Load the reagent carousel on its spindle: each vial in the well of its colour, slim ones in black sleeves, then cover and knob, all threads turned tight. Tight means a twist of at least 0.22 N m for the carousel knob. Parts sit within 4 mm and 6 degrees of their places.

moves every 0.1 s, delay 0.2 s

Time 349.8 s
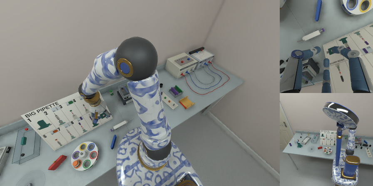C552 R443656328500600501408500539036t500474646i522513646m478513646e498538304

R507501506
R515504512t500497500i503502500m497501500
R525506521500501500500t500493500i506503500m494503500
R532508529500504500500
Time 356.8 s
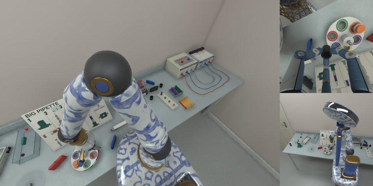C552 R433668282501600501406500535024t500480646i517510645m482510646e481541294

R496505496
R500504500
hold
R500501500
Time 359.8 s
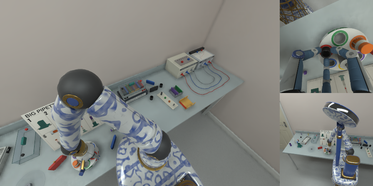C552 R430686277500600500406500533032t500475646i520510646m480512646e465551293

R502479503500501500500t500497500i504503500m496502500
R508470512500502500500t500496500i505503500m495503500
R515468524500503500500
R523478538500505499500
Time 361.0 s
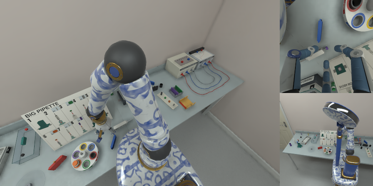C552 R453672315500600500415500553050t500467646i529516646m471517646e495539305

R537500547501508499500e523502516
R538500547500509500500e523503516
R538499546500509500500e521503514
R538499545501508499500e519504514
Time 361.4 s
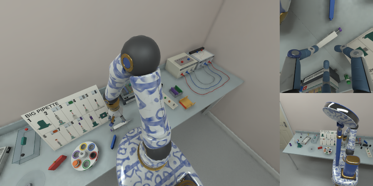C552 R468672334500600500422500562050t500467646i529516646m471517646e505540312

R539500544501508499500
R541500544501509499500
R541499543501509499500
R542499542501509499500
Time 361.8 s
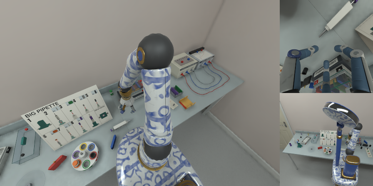C552 R484672353499600499430500571050t500467646i529516646m471517646e514542318

R542500541500508500500
R543500541500508500500
R544500540501509499500
R544499539501509499500
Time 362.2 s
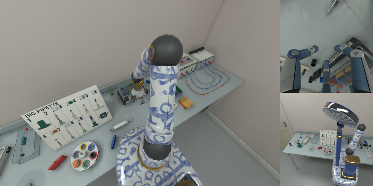C552 R501672370499600499439500579050t500467646i529516646m471517646e522546324

R542502537501508499500
R538511533501507500500
R530519526501505500500
R518523516501503499500
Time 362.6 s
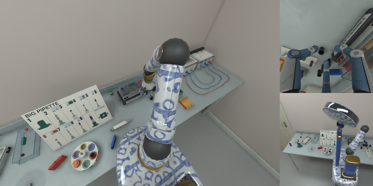C552 R519673386500600500449500586050t500467646i529516646m471517646e530553331

R508521506
R501515501
R500508500500500500500
R499504500
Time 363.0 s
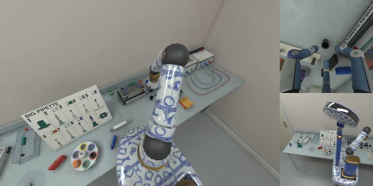C552 R526682392500600500453500588050t500467646i529516646m471517646e532559337

hold
hold
hold
R500500500
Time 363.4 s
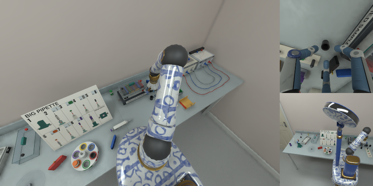C552 R526683392500600500453500588050t500467646i529516646m471517646e532559338

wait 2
R500505499i499500500
R501511498t500504500i496498500m504498500
R501517497
R500518498t500504500i496498500
R500516499t500501500
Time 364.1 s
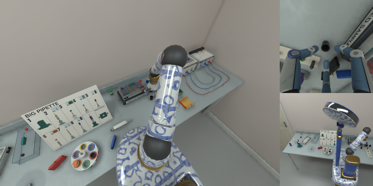C552 R526686391500600500453500588046t500469646i527515646m473516646e532562340

R501511500t500505499i493496498m506496498
R501506500t500504500i497498500m503498500
Rt500509501i497498501m507496501e504502501
R499501500t500503501i498499501m502499501
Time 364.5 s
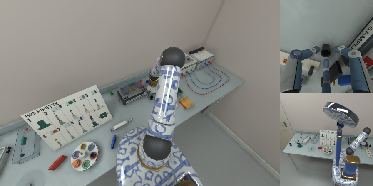C552 R526692391500600500453500588036t500474646i522513646m477513645e532564342

Rt500504500i496498500m503498500
Rt500501500i497499500
R500500500t500506498i494496497m507496497
Rt500511496i488493494m513493494
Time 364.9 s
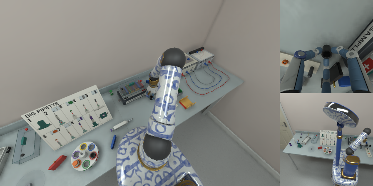C552 R526693391500600500453500588028t500479647i519511647m480511647e533565342

Rt500514493i484491491m517491491
R500498500t500513494m516491492
R500491500t500512494
R500481499t500511495
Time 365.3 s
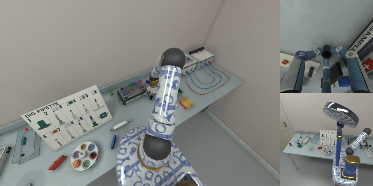C552 R526693391500600500453500588024t500482646i518510646m482511646e533565342

R498467497500499500500
R494456495500498500500
R485454487500496500500
R475459477500494500500
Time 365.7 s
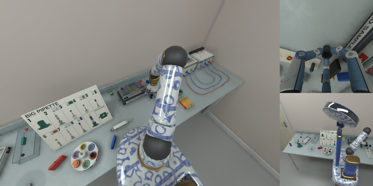C552 R525683390500600500452500588024t500482646i518510646m482511646e532557335

R466470469499492500500
R460482465499492500500
R456491463499492500500
R456497462499492501500
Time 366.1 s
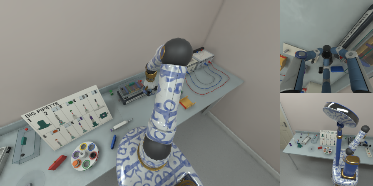C552 R514668380500600501444500583024t500482646i518510646m482510646e526546323

R456499462499492501500
R456500462499492500500
R455500462500492500500
R455501461500492501500
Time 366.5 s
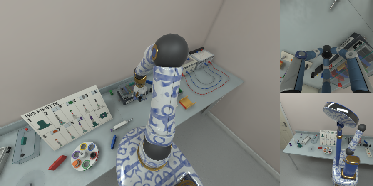C552 R496666365500600501435500576024t500482646i518510646m482510646e517541316

R456500461499492501500
R456500462499492501500
R455500462499493501500e485499493
R456500462499493500500
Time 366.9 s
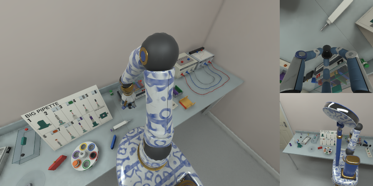C552 R478666349500600501427500568024t500482646i518510646m482510646e509539310

R456500461499492500500
R455500462500492501500
R455500461500492501500
R456500461499492501500
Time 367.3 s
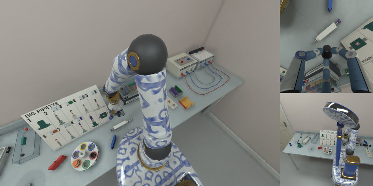C552 R460666333501600500420500559024t500482646i518510646m482510646e501539308

R456500461499492501500
R456500462499492501500i484493492
R456500462500492501500
R456500462500492500500
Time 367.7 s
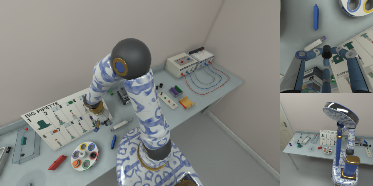C552 R442666317500600500413500550024t500482646i518511646m482510646e491541306

R457501462500493500500
R457503462499493501500
R460506465499493501500e470517499
R466510470500494501500
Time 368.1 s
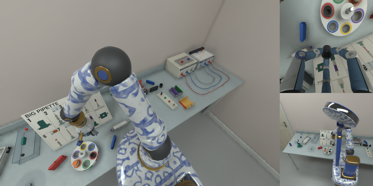C552 R424667301501600501408501540024t500482646i518511646m482510646e478546304

R475514478
R484515486
R493512494
R498508498i485492492m517492492
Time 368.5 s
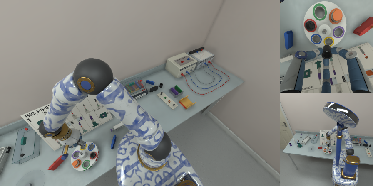C552 R411671290501600501406500534024t500482646i518511646m482510646e467553303

R500504500
hold
R500500501
hold
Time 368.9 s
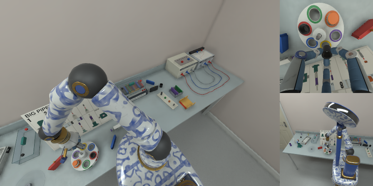C552 R410675289500600500406500534024t500482646i518511646m482511646e466554303

hold
R502505501
R503511501
R502515501
R501516501
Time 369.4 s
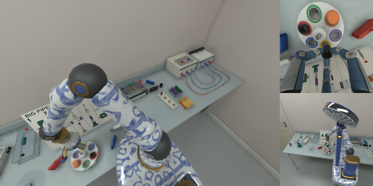C552 R410676289500600500406500534024t500482646i518511646m482511646e465555303

R501516501
R501514500
R501512500
R500512501
